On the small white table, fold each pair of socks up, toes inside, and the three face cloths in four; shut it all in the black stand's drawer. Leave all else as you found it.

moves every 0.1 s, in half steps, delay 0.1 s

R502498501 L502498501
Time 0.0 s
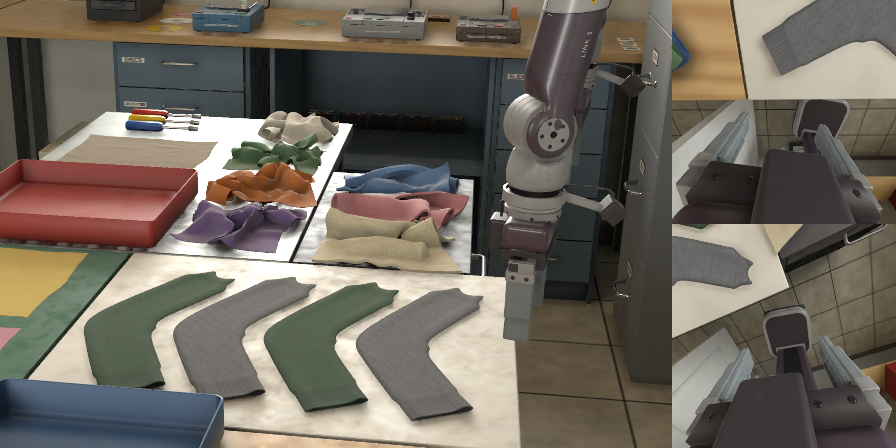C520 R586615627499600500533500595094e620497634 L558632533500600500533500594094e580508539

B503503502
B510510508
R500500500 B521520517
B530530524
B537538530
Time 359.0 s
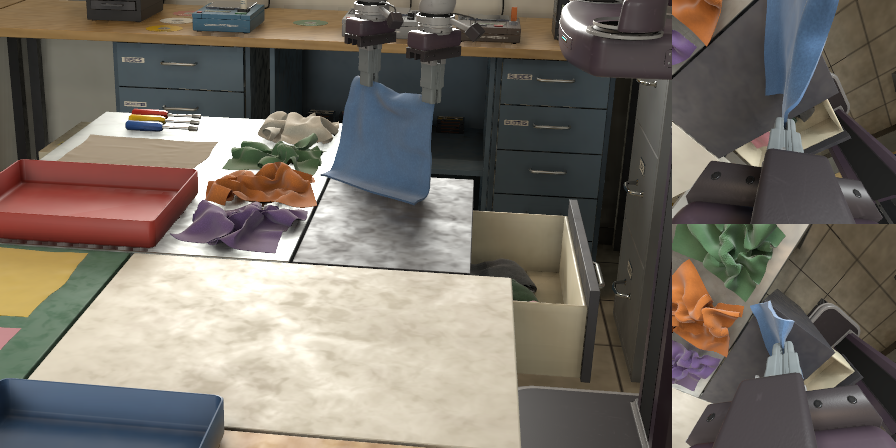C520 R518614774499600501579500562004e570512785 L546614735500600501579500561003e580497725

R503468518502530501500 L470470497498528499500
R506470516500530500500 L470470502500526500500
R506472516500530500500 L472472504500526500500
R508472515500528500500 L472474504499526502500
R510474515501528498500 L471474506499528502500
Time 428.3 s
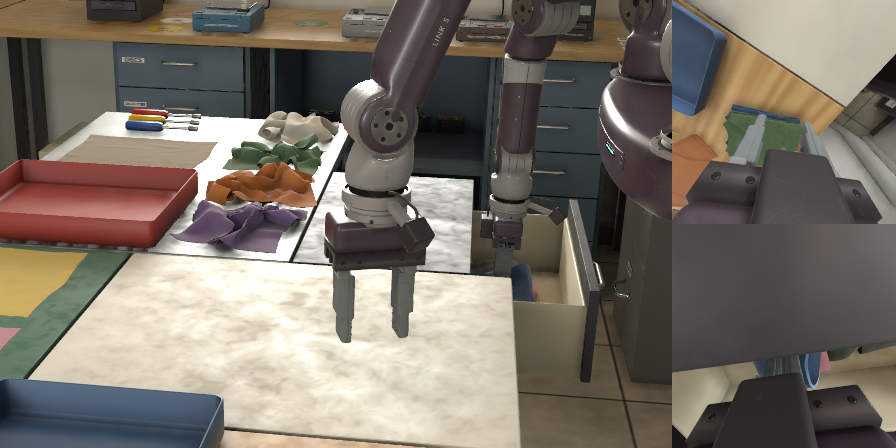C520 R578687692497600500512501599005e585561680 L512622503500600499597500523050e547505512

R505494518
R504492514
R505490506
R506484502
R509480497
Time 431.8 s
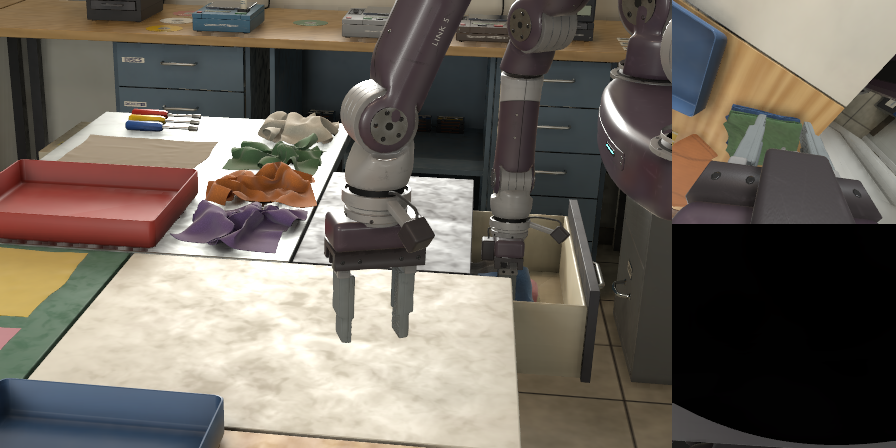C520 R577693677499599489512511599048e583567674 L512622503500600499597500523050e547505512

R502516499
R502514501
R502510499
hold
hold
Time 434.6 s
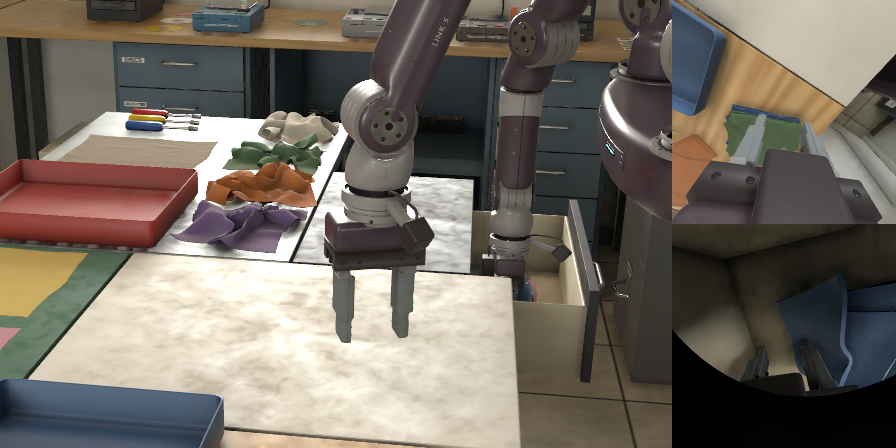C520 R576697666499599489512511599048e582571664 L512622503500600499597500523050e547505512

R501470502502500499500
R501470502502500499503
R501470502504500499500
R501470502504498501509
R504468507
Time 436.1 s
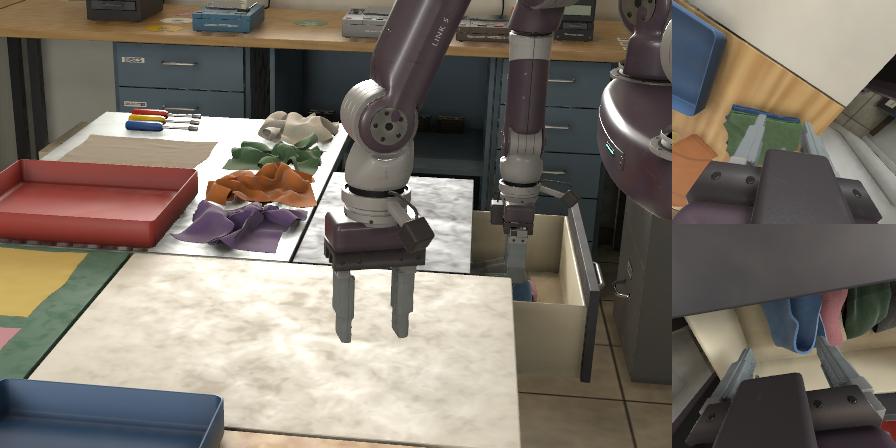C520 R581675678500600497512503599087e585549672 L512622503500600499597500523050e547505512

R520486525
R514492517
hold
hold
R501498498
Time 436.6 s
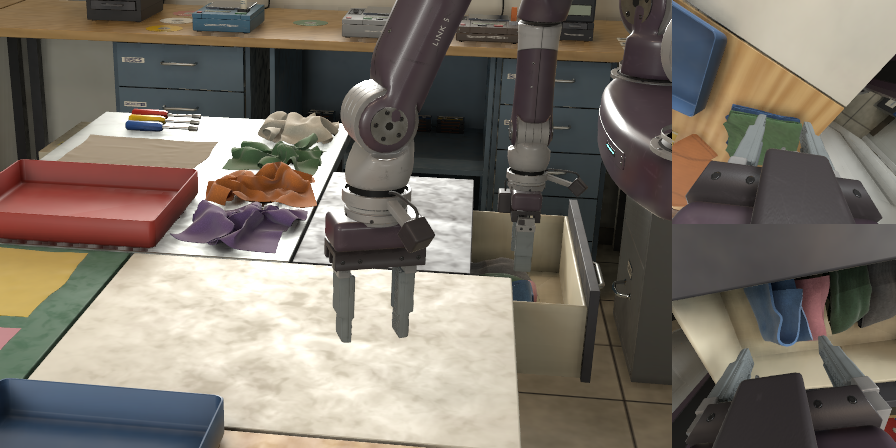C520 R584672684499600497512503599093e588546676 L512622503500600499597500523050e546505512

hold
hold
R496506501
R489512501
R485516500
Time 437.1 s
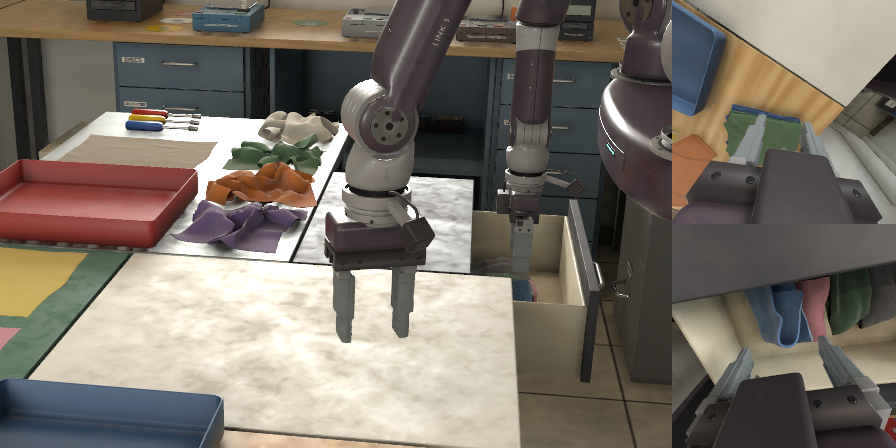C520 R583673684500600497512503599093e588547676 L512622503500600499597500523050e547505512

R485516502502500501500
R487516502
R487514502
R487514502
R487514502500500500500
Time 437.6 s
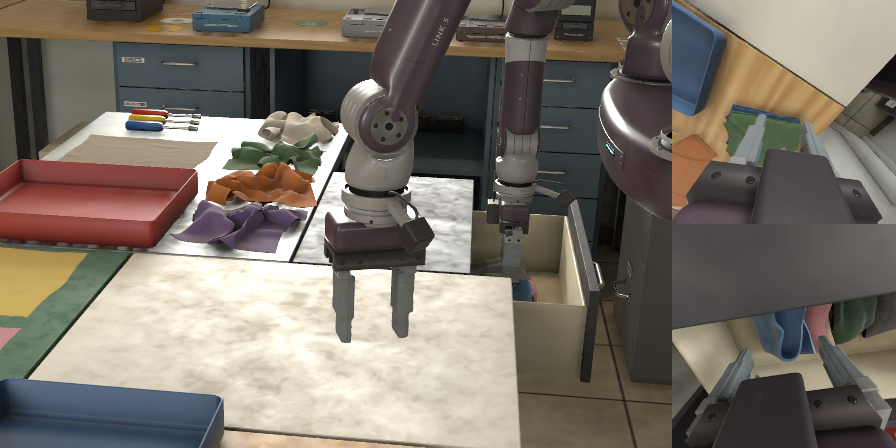C520 R579678684500600498512502599093e584551677 L512622503500600499597500523050e547505512

hold
R498502499
hold
hold
R505492504
R508486509
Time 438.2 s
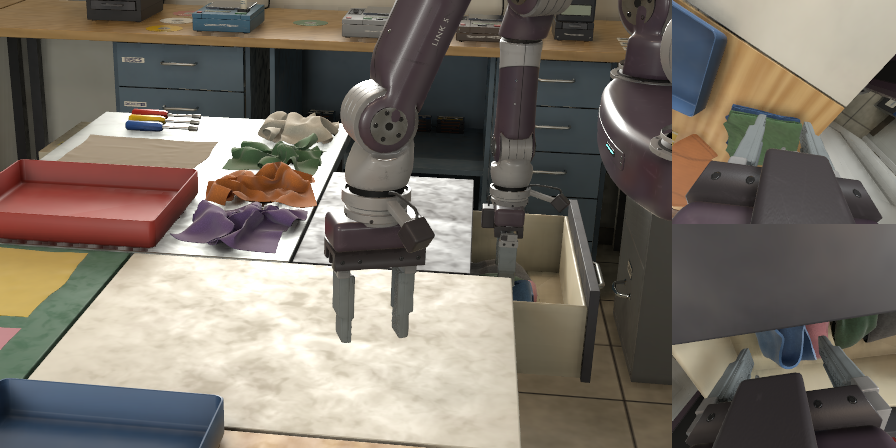C520 R578680685500600498512502599093e582553677 L512622503500600499597500523050e547505512

R511486514
R511490518500500500494
R513496527
R512498537500500500495
R514500550
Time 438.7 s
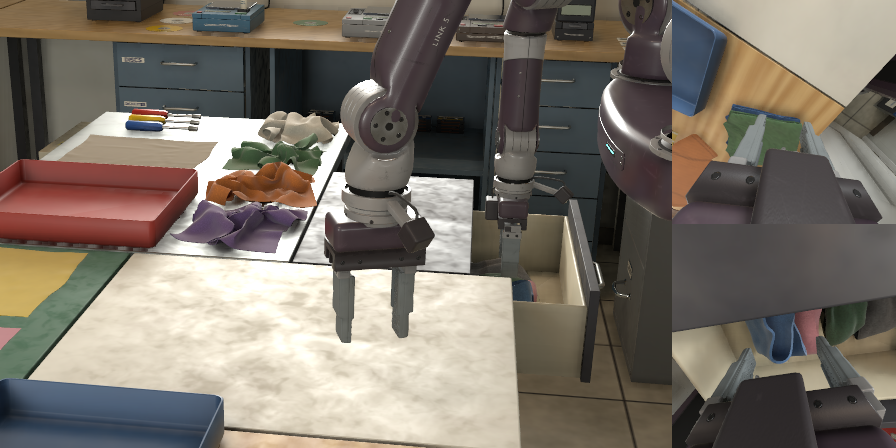C520 R580677689500600498512502599087e584551682 L512622503500600499597500523050e547505512

R515500561500500500494
R516500565
R518500568498500499494e523508536 Le498500499
R518500568
R517500563500500500486
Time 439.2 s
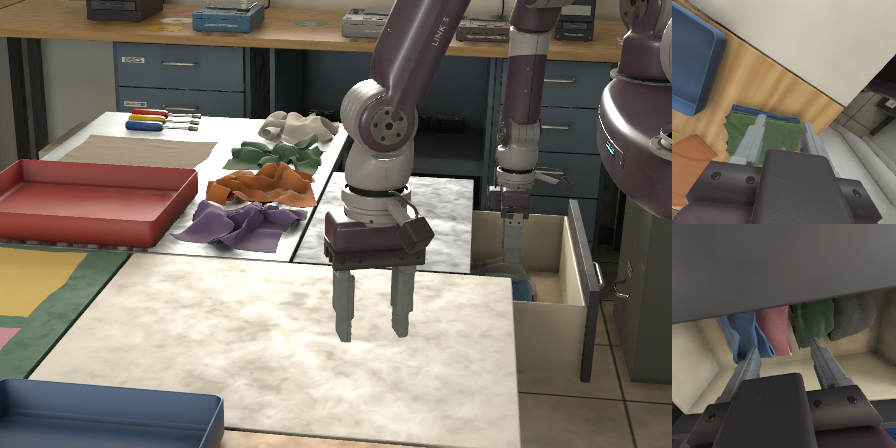C520 R584678705500600496512504599070e589552693 L512622503500600499597500523050e546505512

R512500558
R512504551500500500487
R511508549
R511512547499500502487
R510516545
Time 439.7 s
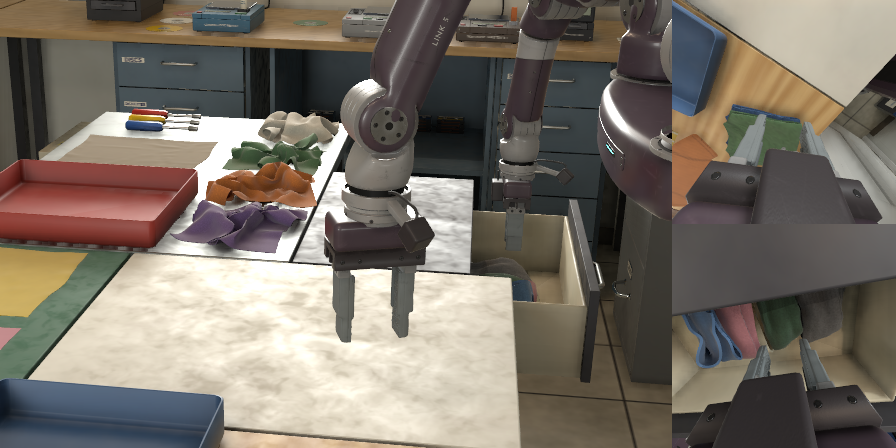C520 R587679720500600495512505599043e594558696 L512622503500600499597500523050e546505512

R509516540500500500500
R506508523
R502502507
hold
hold
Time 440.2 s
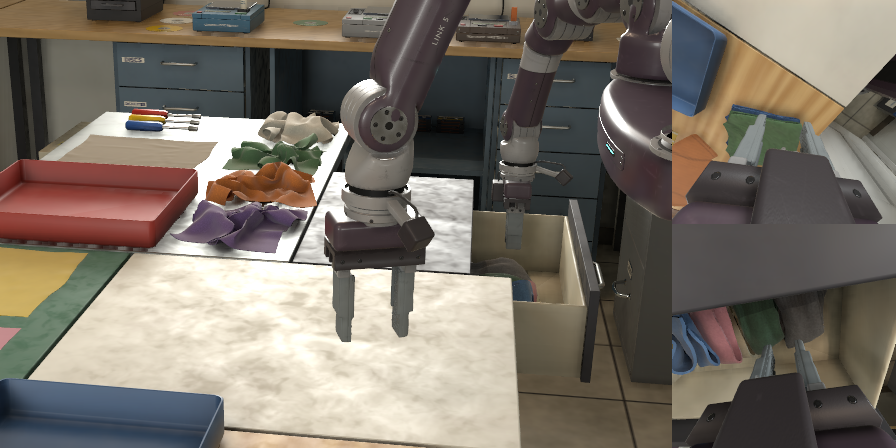C520 R589682728500600494512506599030e597566696 L512622503500600499597500523050e546505512

R498488479500502500503
R495478459500502500505
R494474450
R494476450500502500500
R494480448
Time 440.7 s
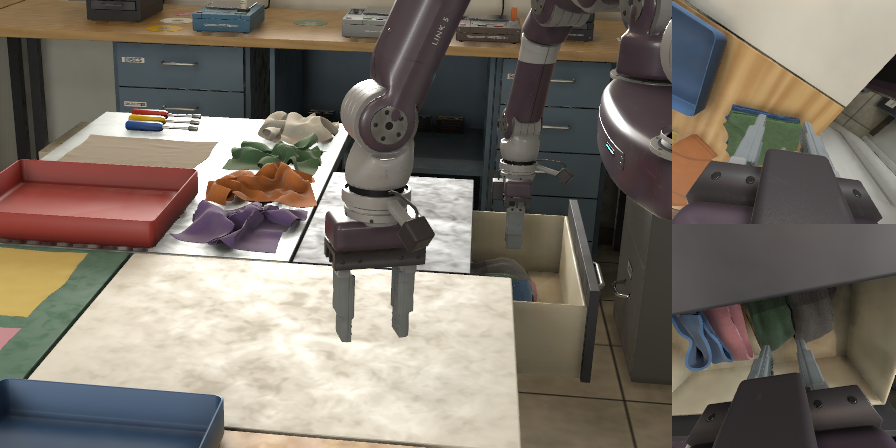C520 R588679722500600495513505599035e595559696 L512622503500600499597500523050e546505512

R494484448500502500505
R495488446500504500500
R495490446
R492494441498504501500
R491496439498504501500
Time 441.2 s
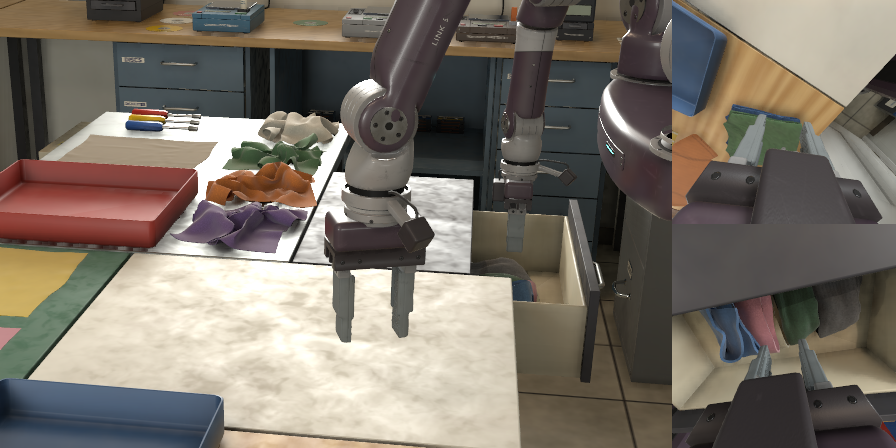C520 R586676708500600495516505599040e591551694 L512622503500600499597500523050e546505512

R492498435500506500500
R491498433500506500500
R493498433500506500500
R493496438498506501500
R494498448
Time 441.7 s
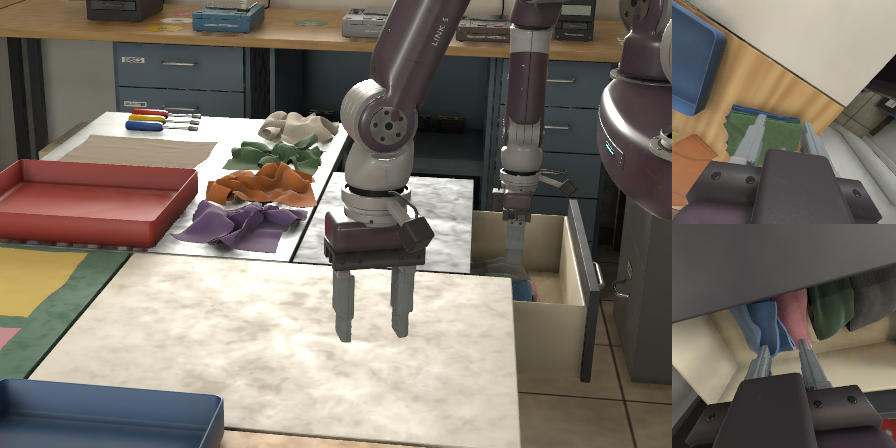C520 R583676692499600495520505598040e587550686 L512622503500600499597500523050e546505512

R495500459
R498502472500500500500
R499506481
R498512485
R500516487
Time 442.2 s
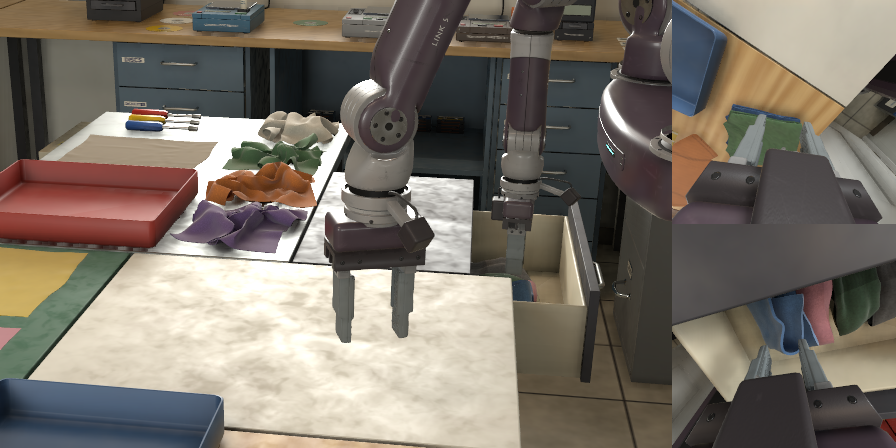C520 R581676683499600495522505597040e586550678 L512622503500600499597500523050e546505512

R500520492
R499520496
R499514496
R501504498
hold
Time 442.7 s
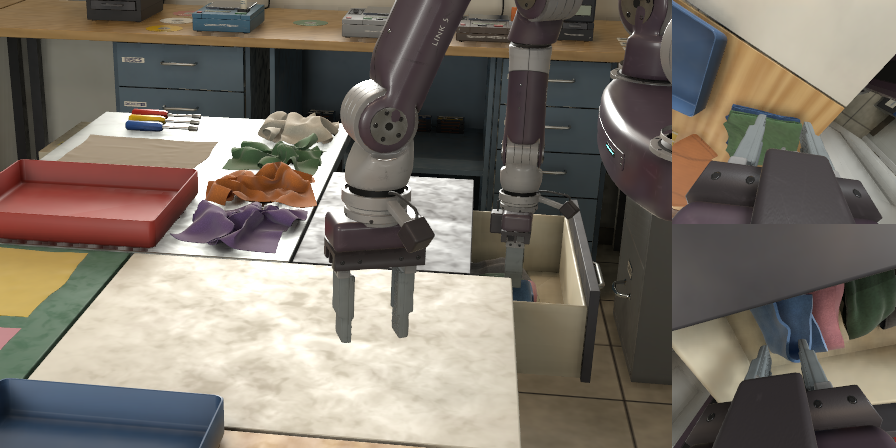C520 R581681681499600495522506597040e585555676 L512622503500600499597500523050e546505512

hold
R501508498
R501518498
R502524499
R502520501
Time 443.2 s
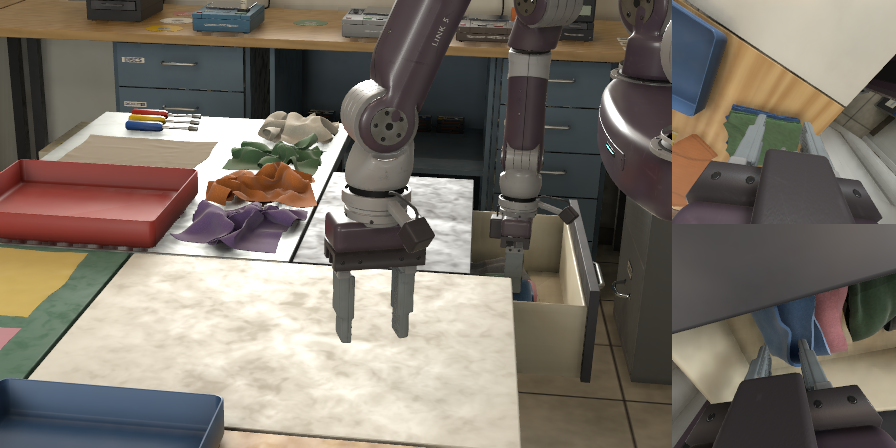C520 R581684680499600495522506597040e585557676 L512622503500600499597500523050e546505512

R501518498
R501516498
R501514498
R502510499500500500497
R502506499
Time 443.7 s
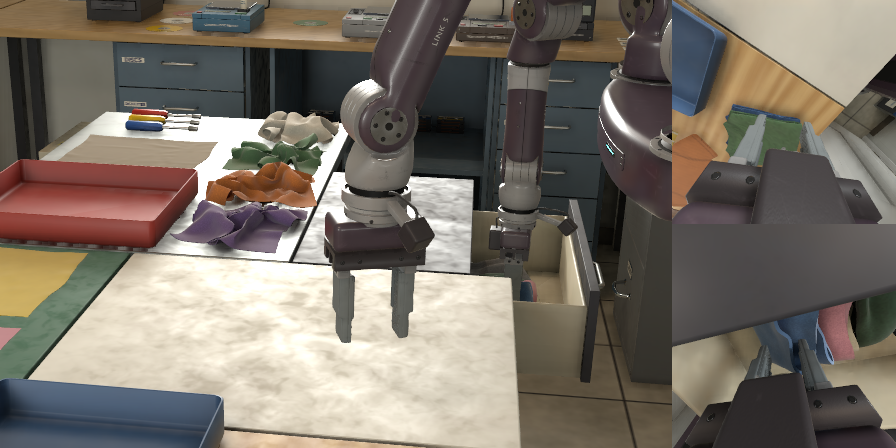C520 R581689680499600495522506597040e585563676 L512622503500600499597500523050e546505512

R502502501500502500491
R501498502502502501500
R502498501504500499491
R504500501506500500500
R503500503504500499490
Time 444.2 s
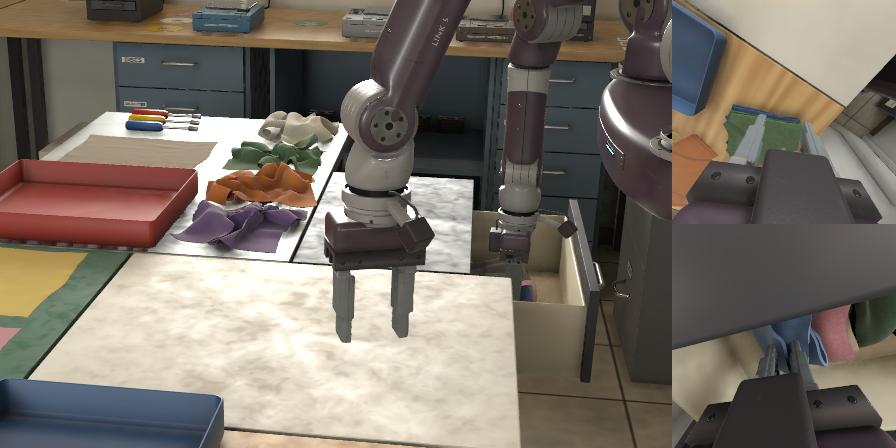C520 R581690681499600496523504597021e585563675 L512622503500600499597500523050e546505512

R503498505504500499490
R503498503504500499495
R502500501504500499495
hold
R502498501500500500500
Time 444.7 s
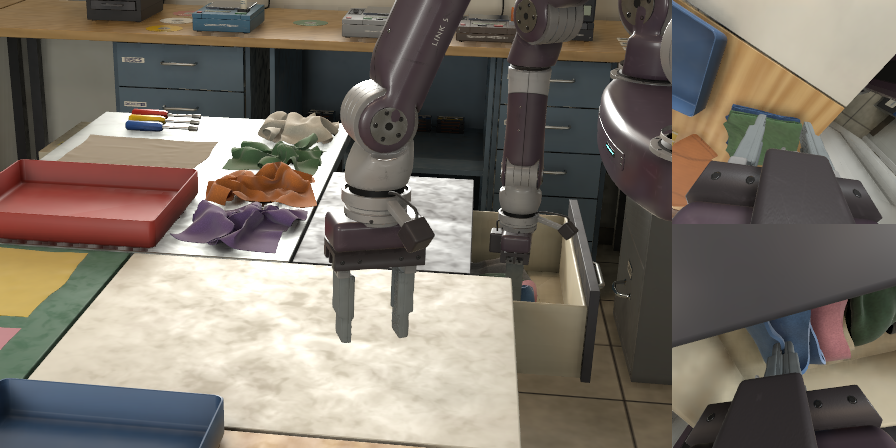C520 R581690682500600500523500597004e586564674 L512622503500600499597500523050e546505512

hold
hold
hold
R501488498
R501478496
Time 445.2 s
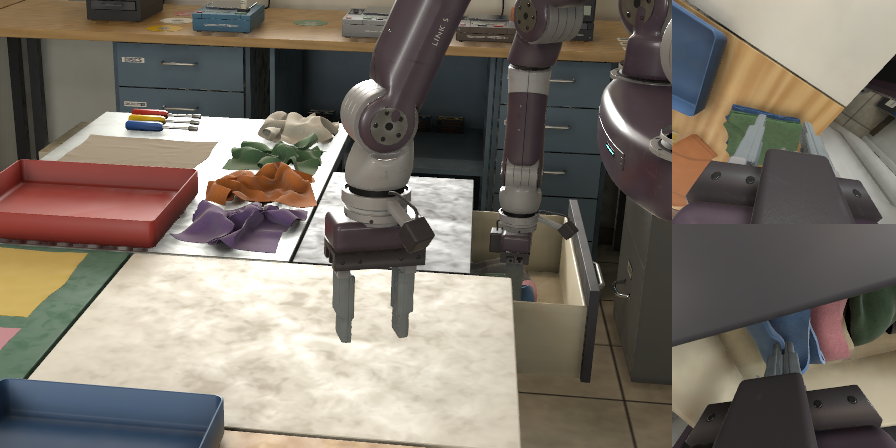C520 R582690682500600500523500597004e585564674 L512622503500600499597500523050e546505512

R503470497
R502468499
R501466496
R501466496
R503464497
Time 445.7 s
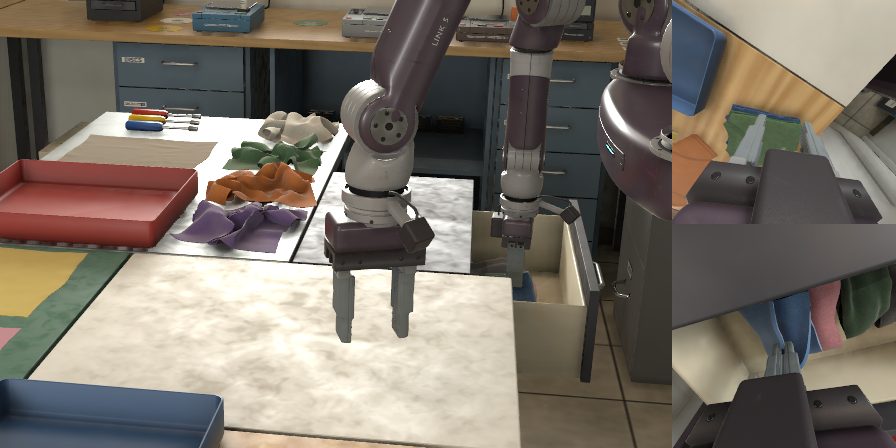C520 R581682681500600500523500597004e586556673 L512622503500600499597500523050e546505512

R503462497
R501460496
R502458494
R503456497
R503454497
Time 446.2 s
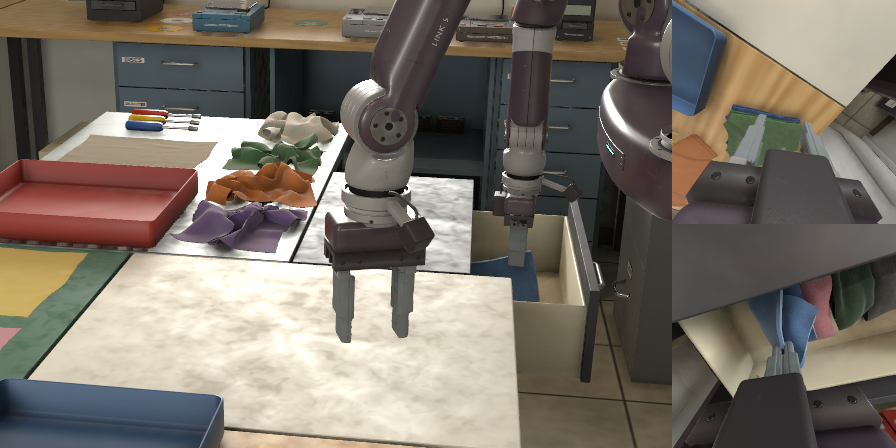C520 R582671680500600500523500597004e586546672 L512622503500600499597500523050e546505512

R503450497500502500500
R502448494
R502446494498502499500
R502446494498504499500
R502446494
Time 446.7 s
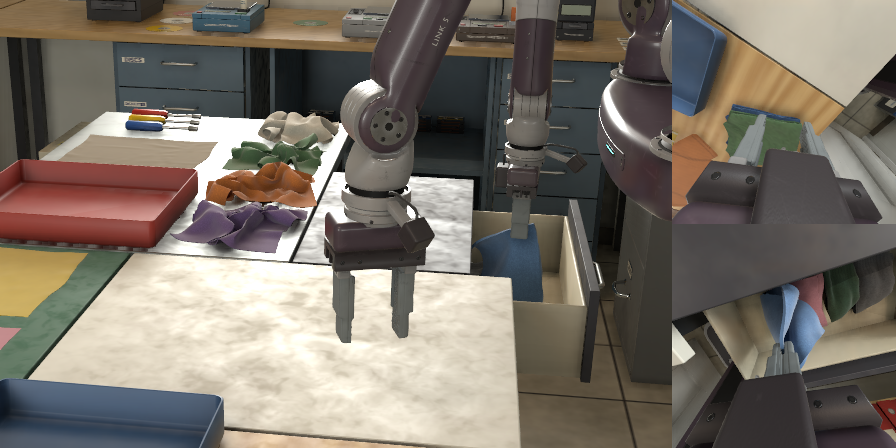C520 R582658679500600500524500597004e586533671 L512622503500600499597500523050e546505512

R502448494500504500500
R502446494500504500500
R500446492500506500500
R500446492498506499500
R498446491498508499500
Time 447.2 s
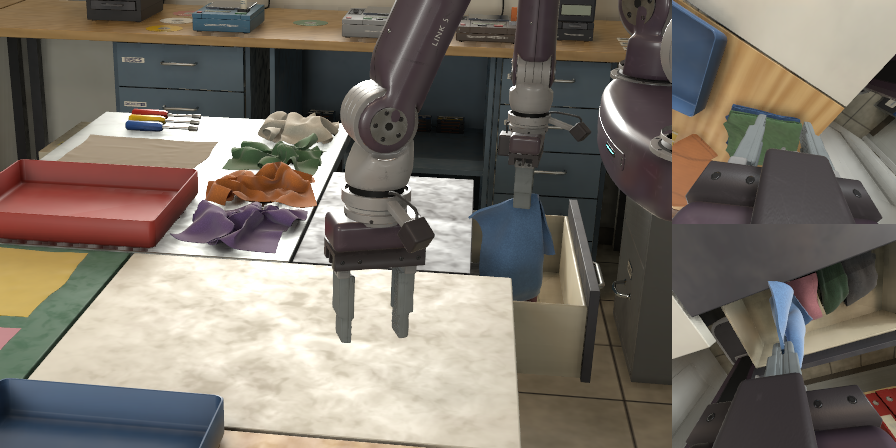C520 R582644678500600500528500596004e586519670 L512622503500600499597500523050e546505512

R496444493500510500500
R497444491500512500500
R497442489498514499500
R497442489498514499500
R495442488500516500500
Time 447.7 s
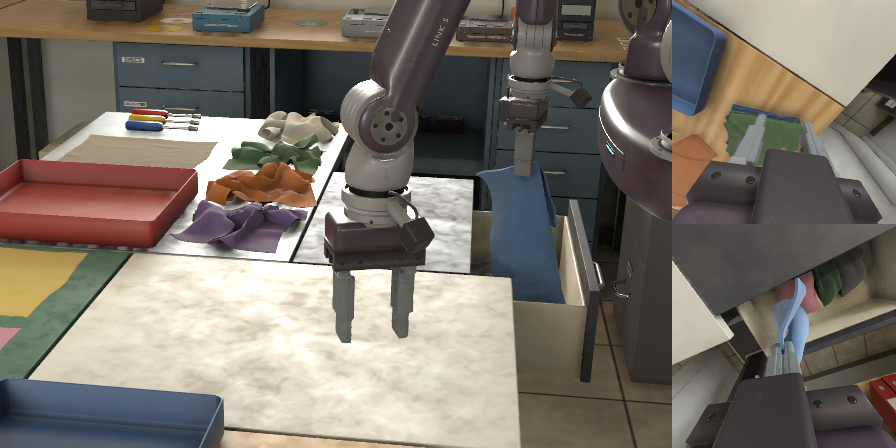C520 R581629676500600500538500593004e586504668 L512622502500600499597500523050e546505512

R495446490500516500500
R498466493
R501490496
hold
hold
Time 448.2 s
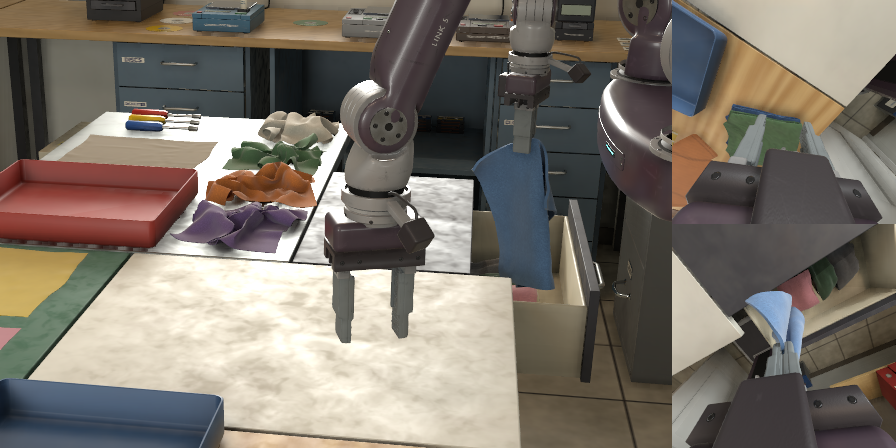C520 R580620674500600500545500589004e585494666 L512622503500600499597500523050e546505512

hold
hold
hold
hold
hold
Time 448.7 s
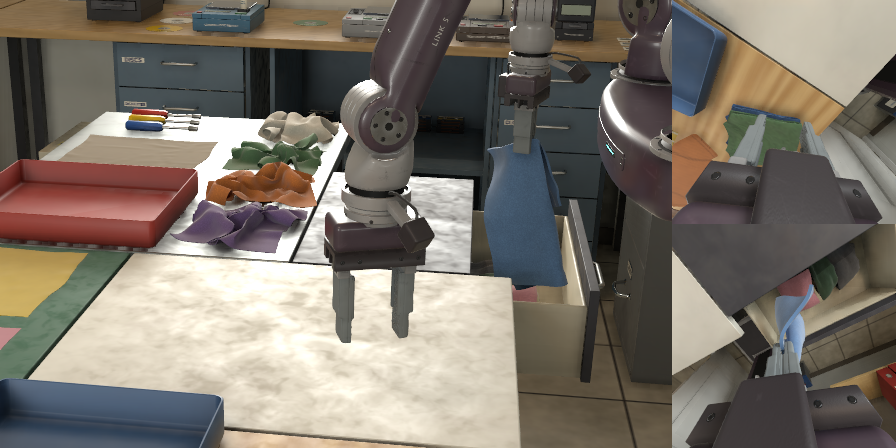C520 R580620674500600500545500589004e585494666 L512622503500600499597500523050e546505512

hold
hold
hold
hold
hold
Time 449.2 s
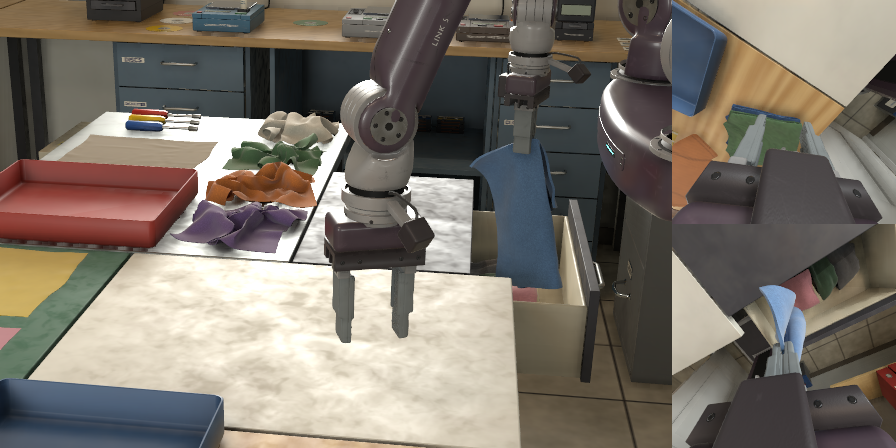C520 R580620674500600500545500589004e585494666 L512622503500600499597500523050e546505512

hold
hold
hold
hold
hold
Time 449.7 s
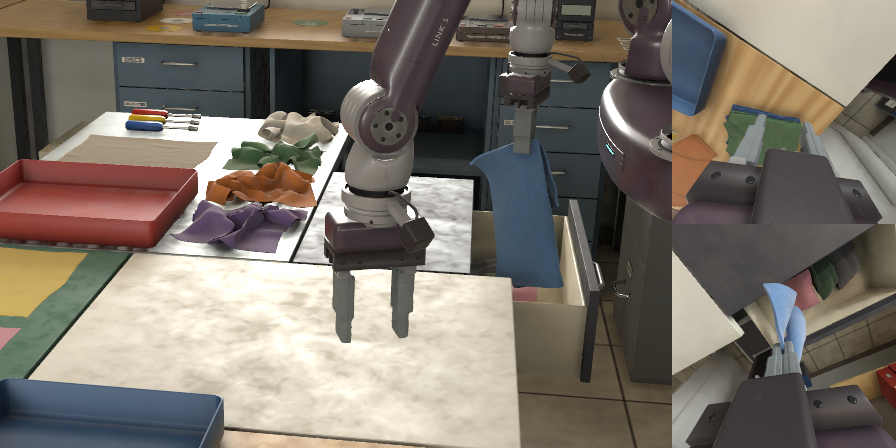C520 R580620674500600500545500589004e585494666 L512622503500600499597500523050e546505512

hold
hold
hold
hold
hold
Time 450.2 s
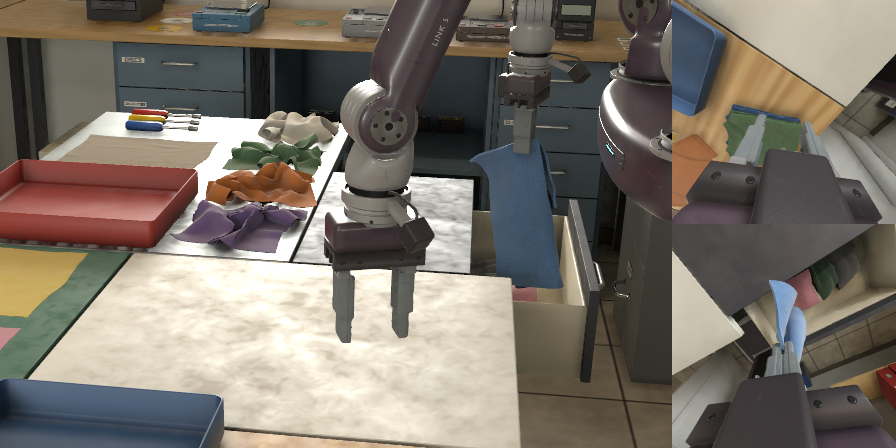C520 R580620674500600500545500589004e585494666 L512622503500600499597500523050e546505512

hold
hold
hold
hold
hold
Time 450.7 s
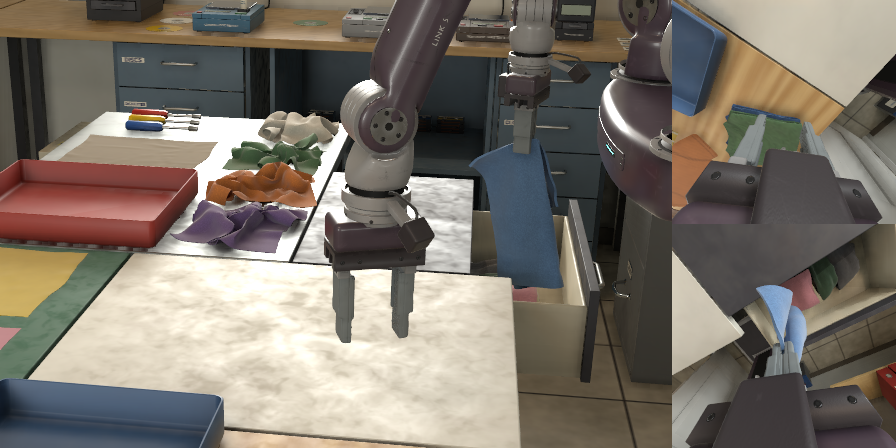C520 R580620674500600500545500589004e585494666 L512622503500600499597500523050e546505512

hold
hold
hold
hold
hold
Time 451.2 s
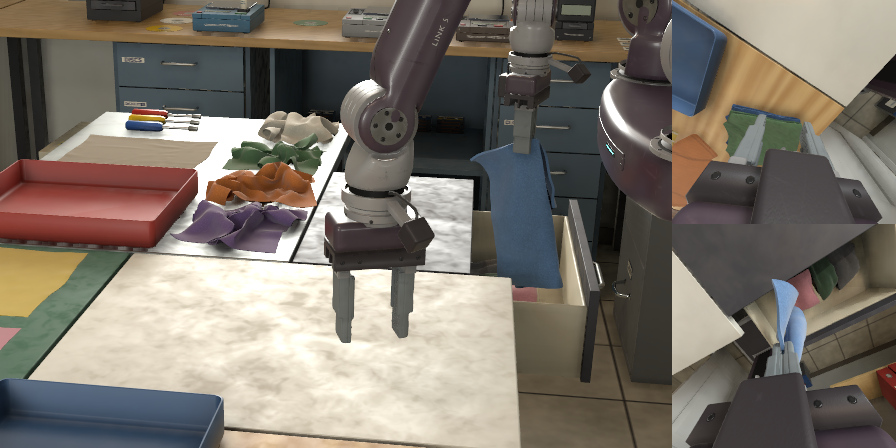C520 R580620674500600500545500589004e585494666 L512622503500600499597500523050e546505512

hold
hold
hold
hold
hold
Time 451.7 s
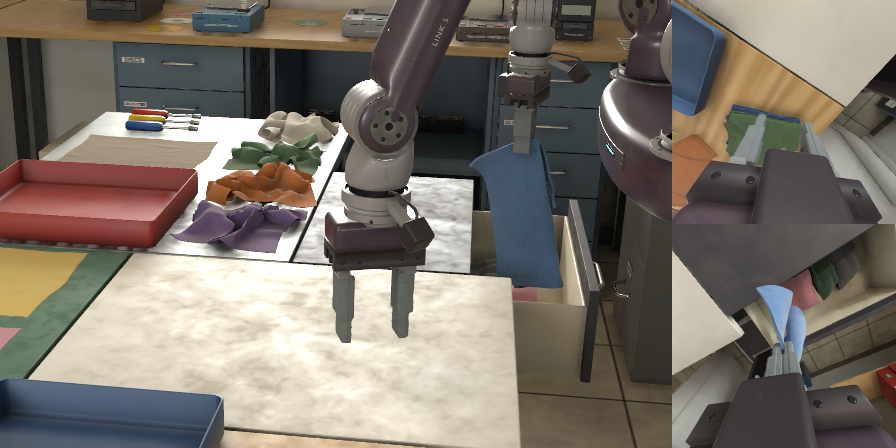C520 R580620674500600500545500589004e585494666 L512622503500600499597500523050e546505512

hold
R498486499500504500500
R496476499500506500500
R496474499500508500500
R496474499499508498500e506480481 Le500500500
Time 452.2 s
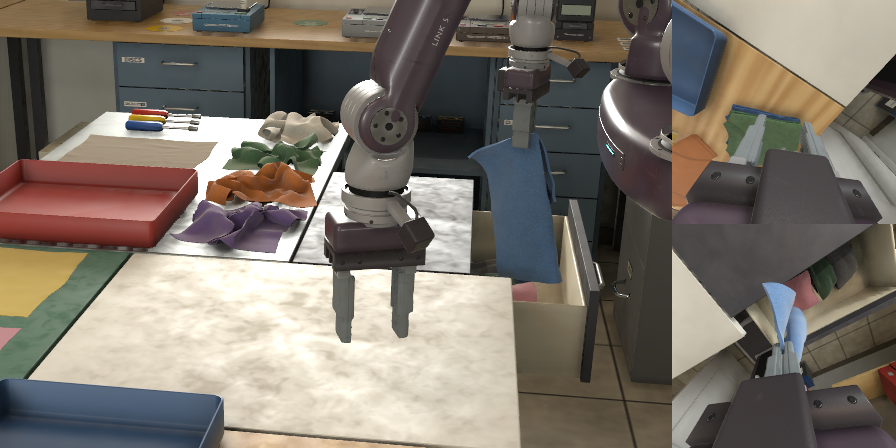C520 R579617674499600500548500588004e585492666 L512622503500600499597500523050e546505512

R495472503501508498500
R500460500501510498500
R491440502501516498500
R484440497498520499500
R480438498500522500500
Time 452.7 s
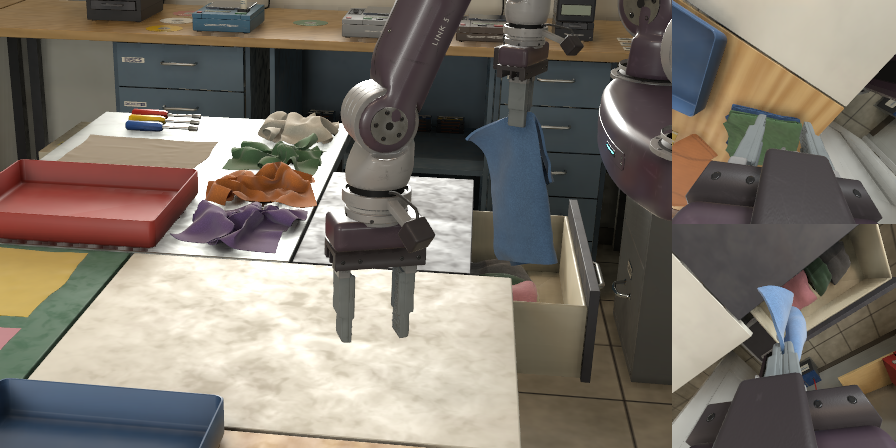C520 R576607674500600500556500583004e588485658 L512622503500600499597500523050e546505512

R477444500500522500500
R478452498498522499500
R476458495498524499500
R474464490500524500500
R470468481500526500500
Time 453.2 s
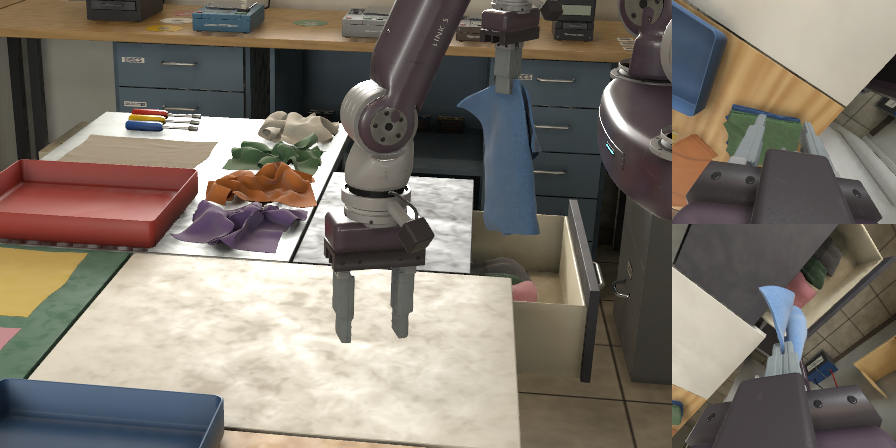C520 R570594673500600500572500569004e593478647 L512622503500600499597500523050e546505512

R467468471500526500500
R463470462500526500500
R460472453499528502500
R461476447498528501500
R463480441498526501500
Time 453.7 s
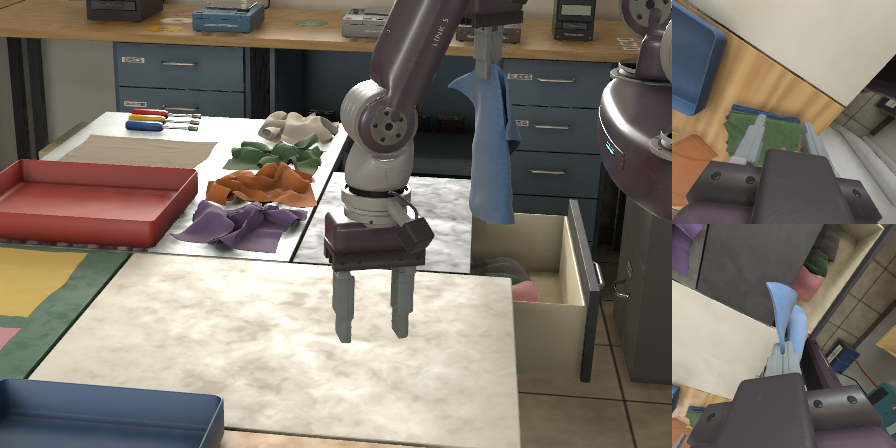C520 R560587664500600501587500549004e593475638 L512622502500600499597500523050e546505512

R464484439499526502500
R468490438500524500500
R472494438498522499500
R476496439498520501500
R479498437498518501500
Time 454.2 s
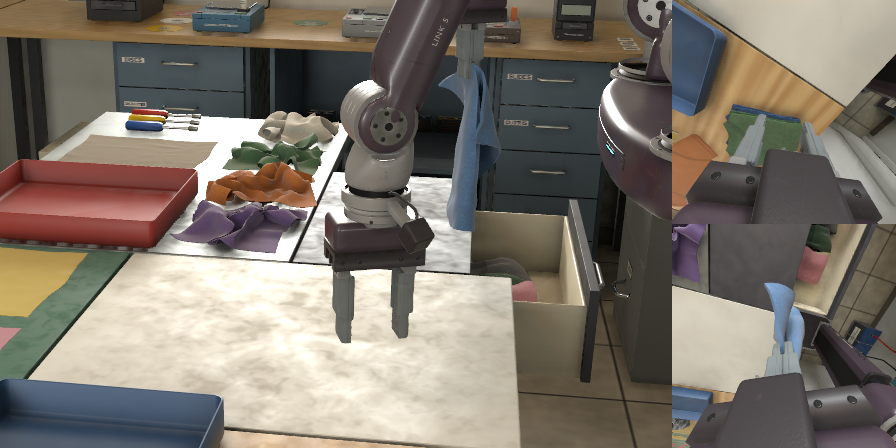C520 R551584648501600501596499529004e592474631 L512622502500600499597500523050e546505512

R479498436498518501500
R478498433498518501500
R479500431499518502500
R480500427499518502500
R480500425498516501500
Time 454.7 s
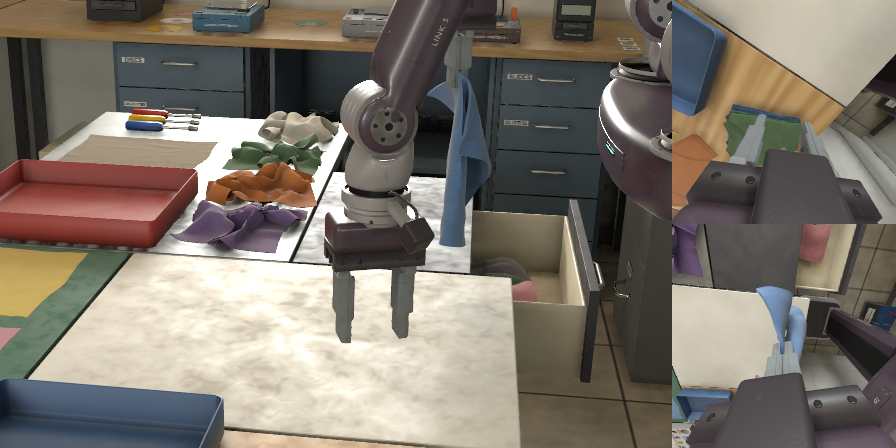C520 R545584631500600501599500513004e590474624 L512622502500600499597500523050e546505512

R481500423498516501500
R481500422498514499500
R482498420498514499500
R485500416498514501500
R484500412498512501500
